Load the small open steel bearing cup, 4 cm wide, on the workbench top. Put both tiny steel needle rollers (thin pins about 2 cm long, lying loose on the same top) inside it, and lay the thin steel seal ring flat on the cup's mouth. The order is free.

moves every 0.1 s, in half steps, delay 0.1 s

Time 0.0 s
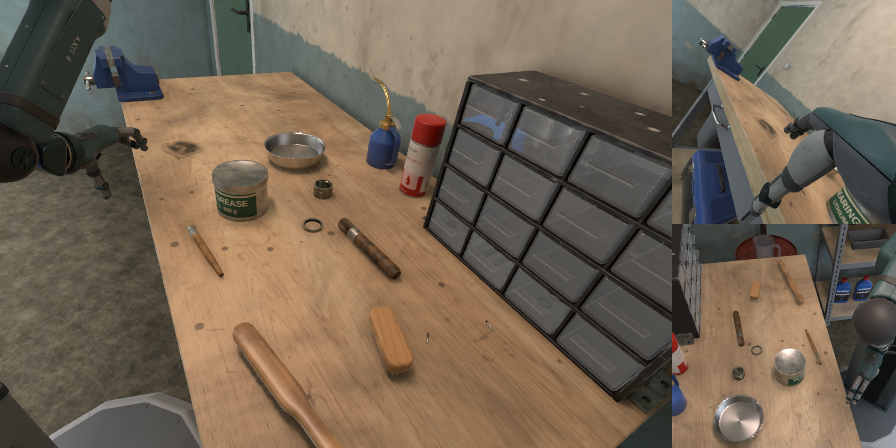C538 R404596405509588547526453584096t515488623i521606624m504606625e411500416

hold
Rm500498500
Ri498500500m500481499
Ri496500500m500456485
Ri495500500m501444462
Rm502458456
Ri498500500m502481468
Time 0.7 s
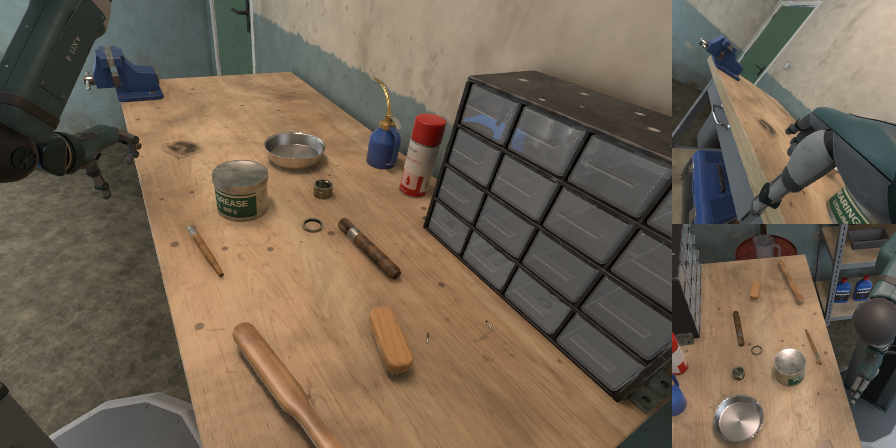C538 R404596405509588547526453584076t515488623i517605624m505553601e411500416

hold
Rm501498493
Rt500501500i499499500m500500495
R509500496498504501500t500511501i499489501
R522500489497510502500t500514501
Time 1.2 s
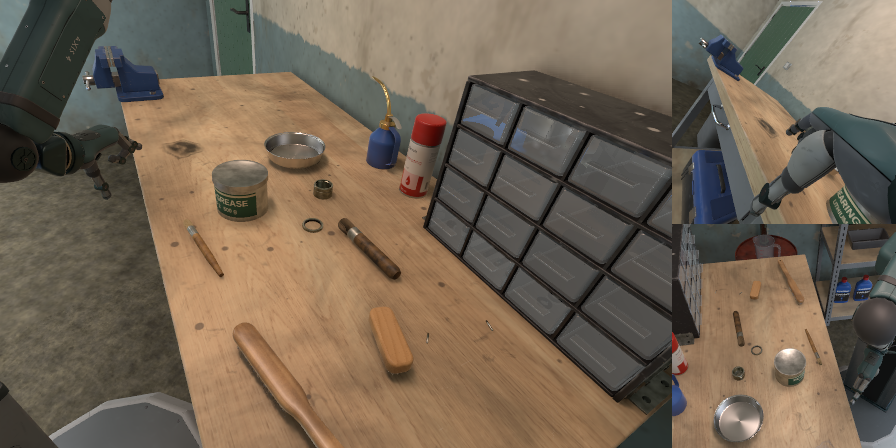C538 R405596405509588546527453584067t515491624i515602625m506544575e412500416

R536498478497518502500t500514499i500485496
R552498469495526504500t500511493i500487489
R562500466495530504500t500513486i501486483
R567500463495534504500t500511485i501489487
R570500460494536505500t501511488i501490493
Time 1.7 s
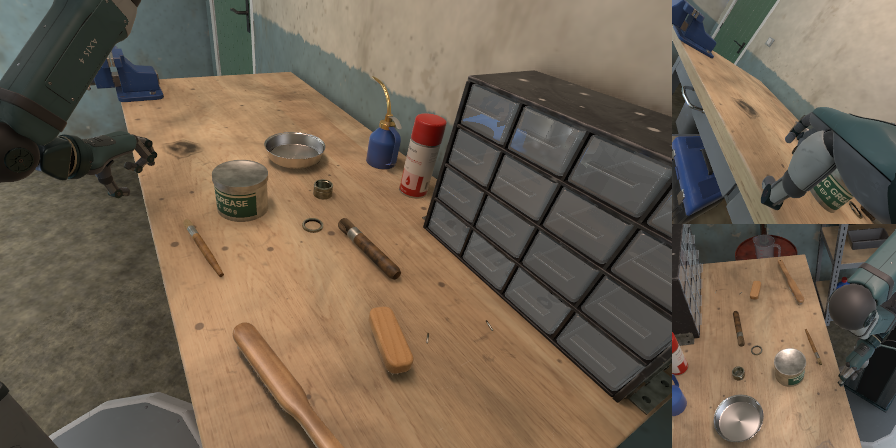C538 R417596398515590540546457578035t516512615i516579612m506544574e426500411

R572500459494536505500t501512494i501490498
R573498461494536505500t502515498i502488500
R570498460495536506500t501511499i501490500
R570498460495534506500t501506500i501495500
R572500459495534506500i500497500
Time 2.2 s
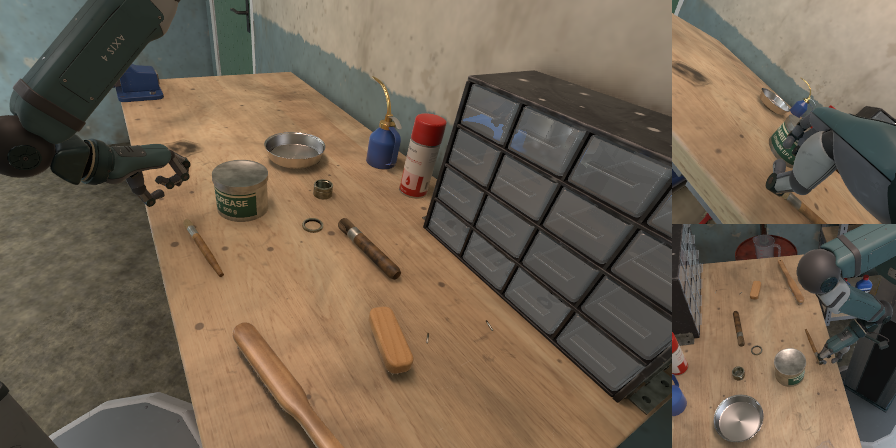C538 R436596387522593529572465560009t517529607i518564608m506544574e449494397

R572500459495532506500t500498500i500499499
R572498459495530506500t500498498i501493497m500500498
R572498459496530508500t500501500i500499500m500499500
R572498459498528507500t500504499i500497499m500500499
R572498459498526507500t501510497i501493497m500500497
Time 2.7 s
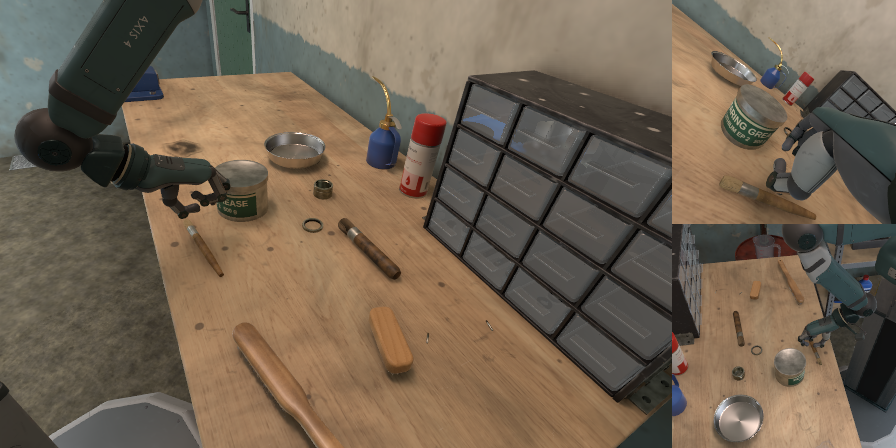C538 R456596375522596519589472537007t518530606i518560607m506543573e465483378

R572500456497526510500t500501500i500499500m500501500
R572500456497524510500t500499501i499503502m500500502
R571498457499522508500m500500502
R572498459499522508500m500500501
R572498459499520508500
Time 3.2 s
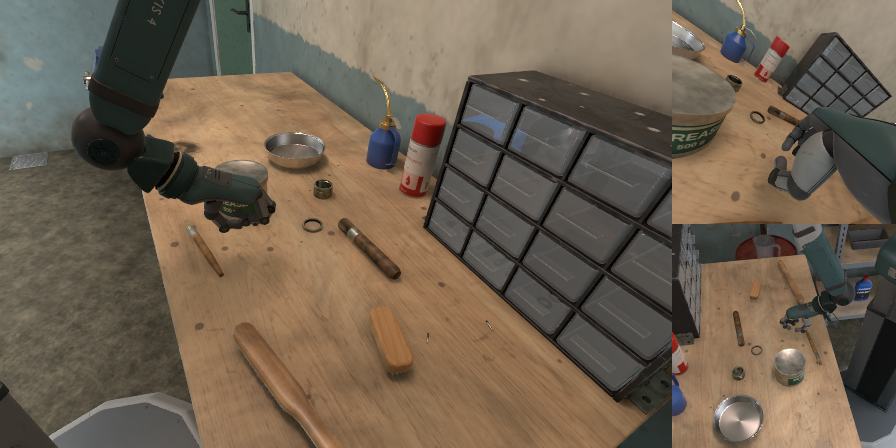C538 R475596364518598513597480516005t518532606i518561608m506543574e472470360

R572498456499518508500
R572498456499518508500
R571498457499516508500
R571498457500514507500
R572498456500514507500
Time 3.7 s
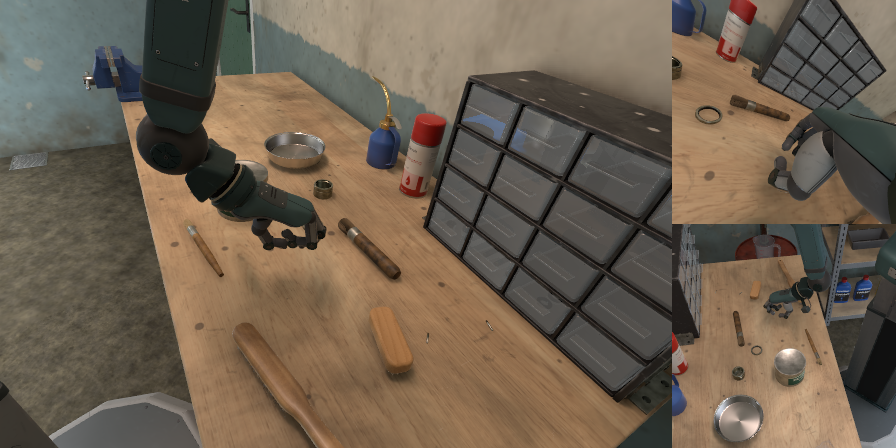C538 R495596353511599510599489500005t518532606i518561608m506544574e473461346

R569500456500514507500
R572498456500512507500
R572498456500512507500
R569498456499512506500
R568500457501510504500
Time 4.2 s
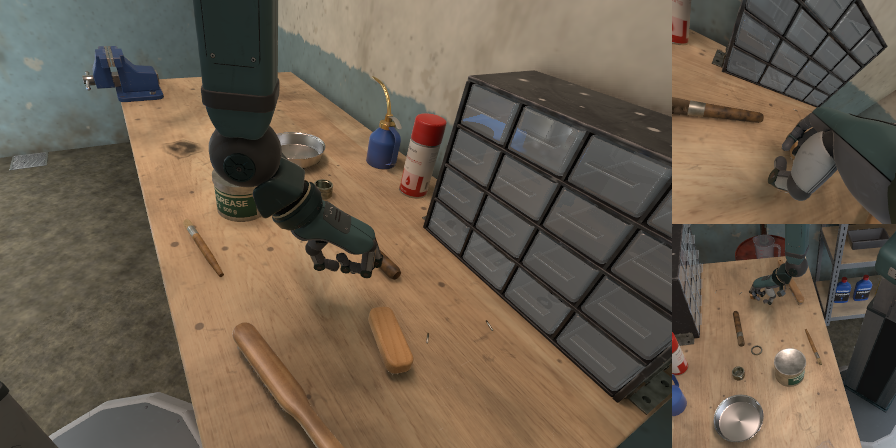C538 R514596341506599510599496487005t518532606i518561608m506544574e473457337

R571500457501510504500
R571498457501510504500
R571498457501508504500
R569500456500508503500
R563500461500506500500
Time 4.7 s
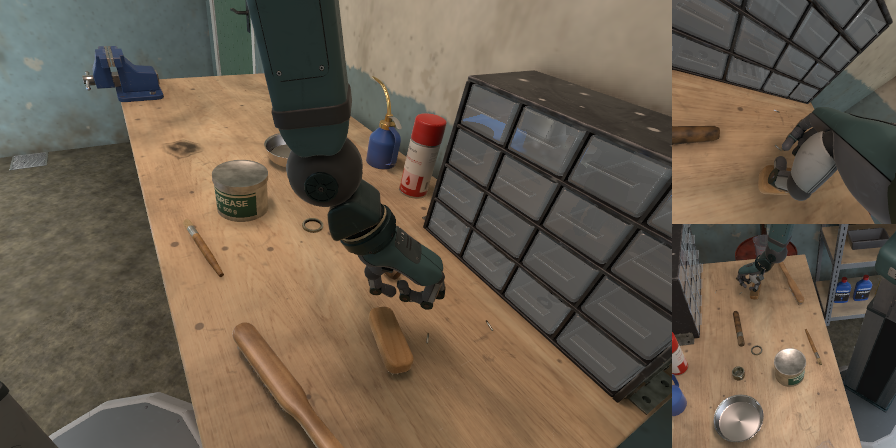C538 R534596330502599510598501479005t518532606i518561608m506544574e473460330

R553498468499506498500
R538498474
R528498481499502498500
R516500488
hold
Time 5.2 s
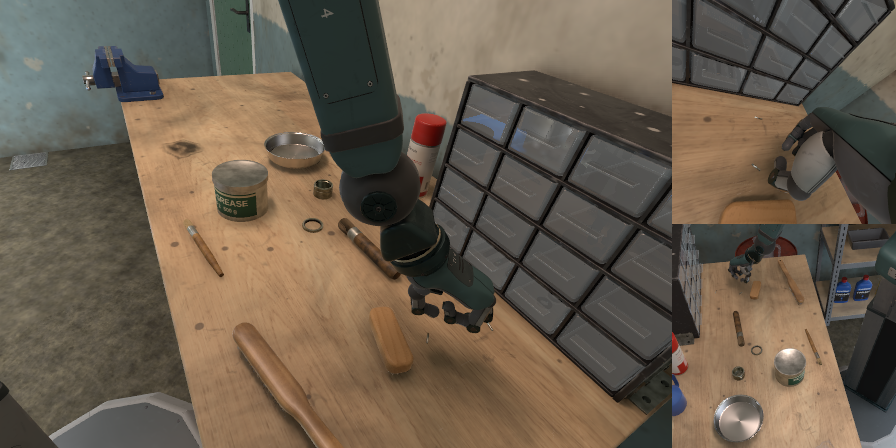C538 R545595323502599510597500475005t518532606i518561608m506544574e474466326

hold
R498502501t500501500
R498512507
R494526512
R492542516502498499500
R490552517
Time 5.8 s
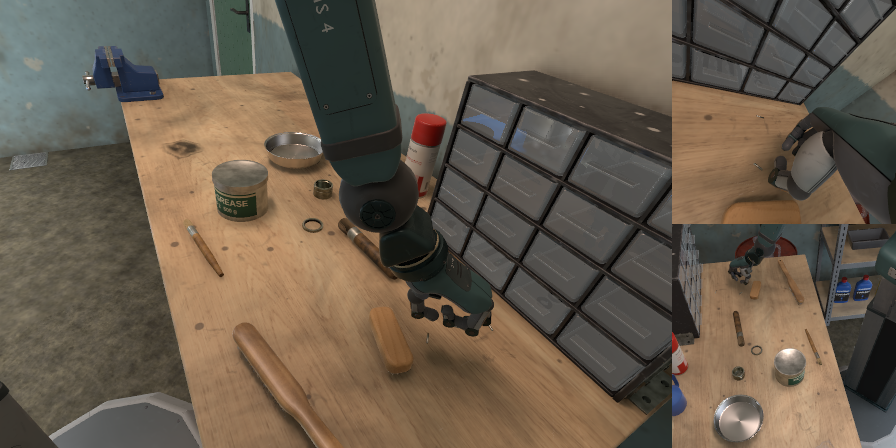C538 R545598324503599510597500475004t518533606i518561608m506544574e475468326

R494546512
R498536507
R497524502
R498516501
R500510500
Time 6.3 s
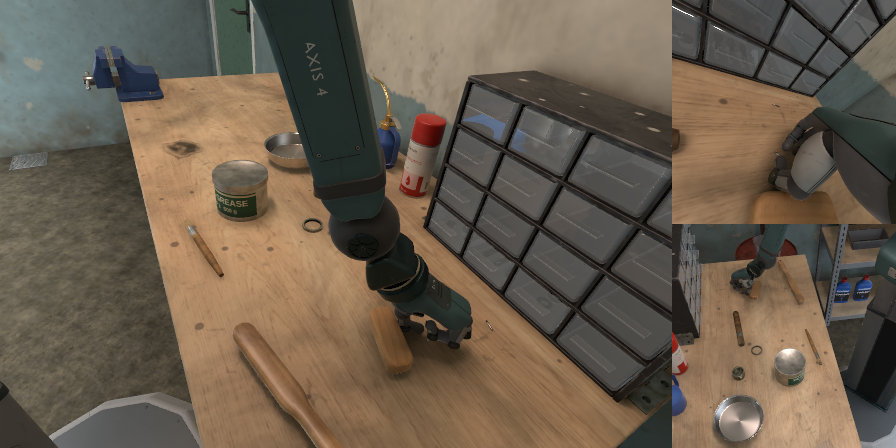C538 R543610327503599511597500476004t518533606i518561608m506544574e476478328

R500508500
hold
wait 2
R500502500
R500504500
hold
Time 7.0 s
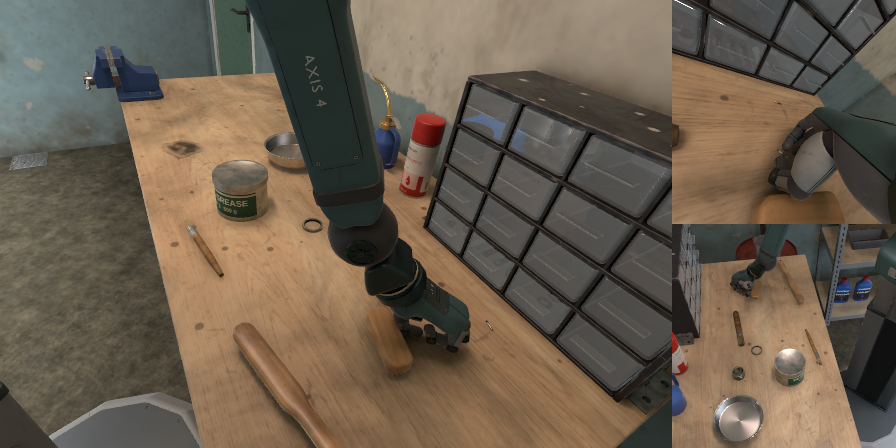C538 R544611327503599511597500476004t518533606i518561608m506544574e476480328

R498504501
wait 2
R502504496t500504500i501495500
R504502492
hold
Rt500502500i500495500
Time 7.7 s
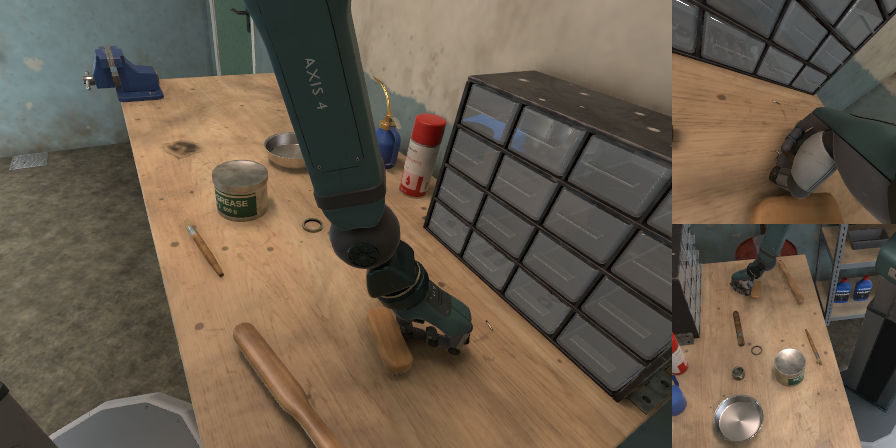C538 R544611326503599511597500476000t518536606i519556607m506544574e476480327

hold
Rt499502500i500496500
Ri500497500
Rt500503500
Rt500503500
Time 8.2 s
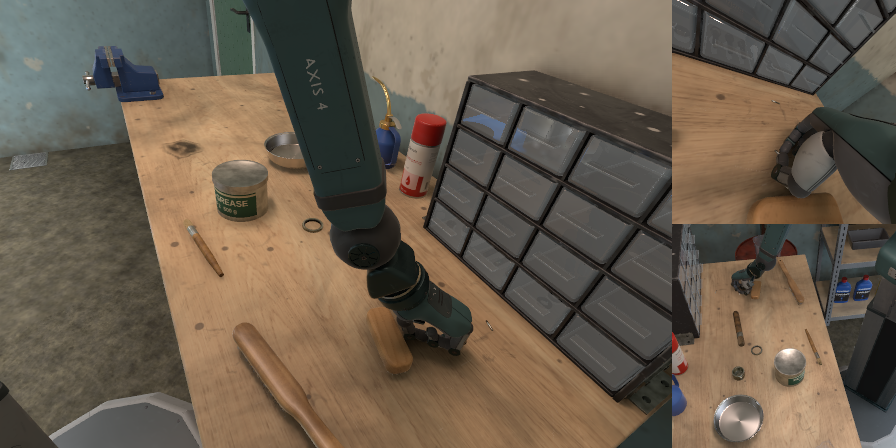C538 R544611326503599511597500476000t517539606i519552608m506543574e476480327

Rt501500500
Rt501502498i501497498m500500498
R500502500m500500497
R500496500t500503498i501496498m500500497
R500490500t500503499m500500497
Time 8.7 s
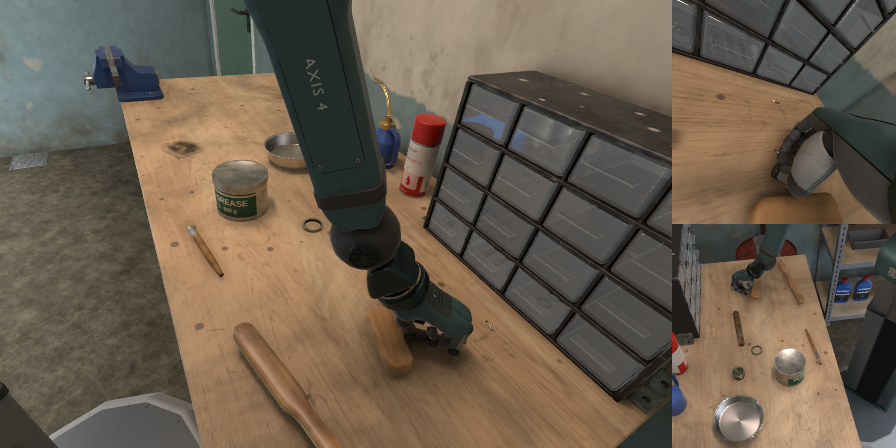C538 R544611326503599511597500476000t518539606i520552607m506544572e476480327

R500482500
R500476500m500500497
R500470500
R500464500m500500497
R500460500
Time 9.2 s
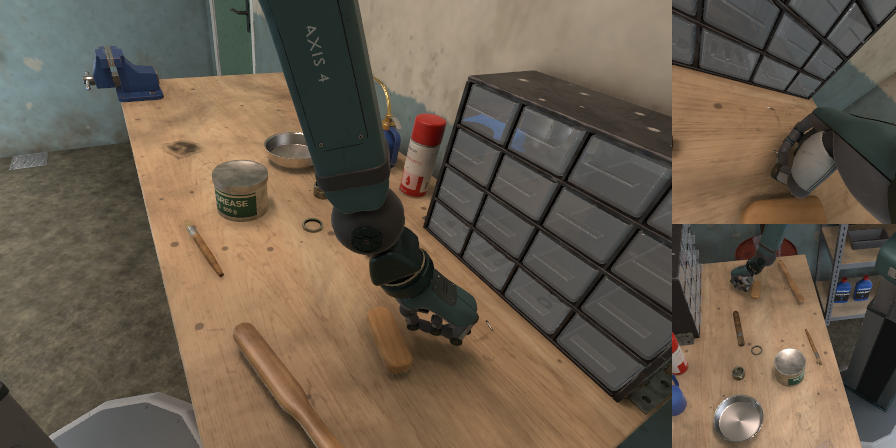C538 R544605326503599511597500476000t518539606i520552608m506544568e476475327

R500462500m500500497
R500476500
R500492500
hold
hold
R492500519500496500500
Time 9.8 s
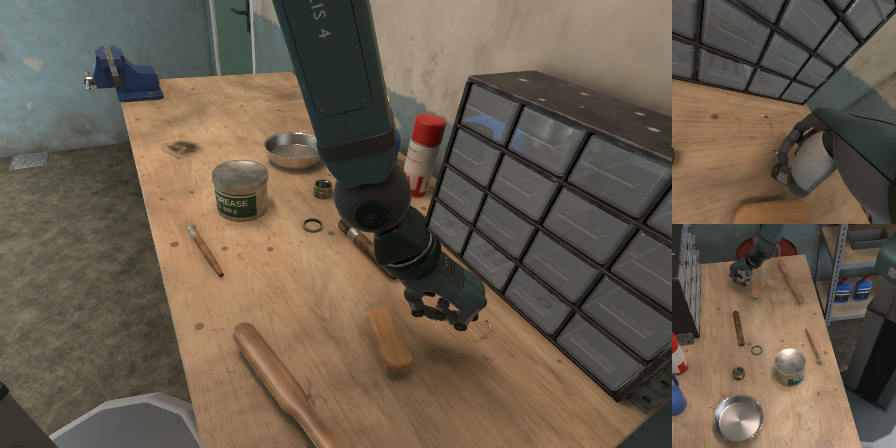C538 R544599325503599511597500476000t518539606i520552608m506544564e475468327

R481500542500492500500
R472500563500488500500
R465500581500484500500
R459498593500482500500
R457500599500480500500
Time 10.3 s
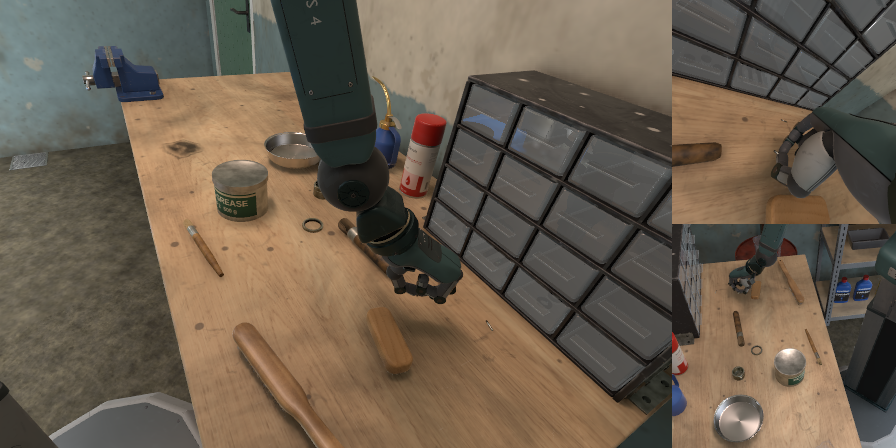C538 R538599338502599510599500484000t518539606i520552608m506544564e475466334

R455500601500480500500
R456500602501478502500
R456500602501478502500
R455500603500478500500
R455500603500478500500
